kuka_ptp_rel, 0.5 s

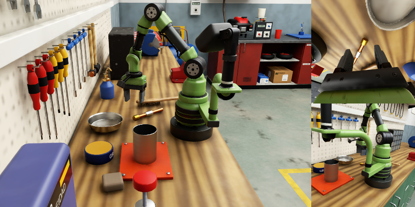R joints 24 35 126 -5 22 80, 236 -104 1012, 0 0 -100, 94 -35 0, 56. Camera 221 1022 1439, -6 -93 -37, -100 6 1

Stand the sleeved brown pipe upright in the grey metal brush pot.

PTP_REL {A1 2.98, A2 8.48, A3 -2.07, A4 1.26, A5 -7.37, A6 19.54}
